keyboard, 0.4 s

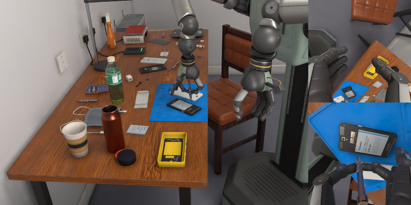R 103 704 1298, 3 100 6, -87 0 49, 5, tips 0 -13 129, 23 81 144, 0 10 131, -23 81 144. L 245 554 862, -16 98 -8, -90 -18 -40, 52, tips 0 36 145, 23 -34 146, 0 -34 146, -23 -34 146. Base. Camera 770, -4 49 87, 100 8 0

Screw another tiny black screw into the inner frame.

R> a1 r1 s3 q33 x5 L> x1
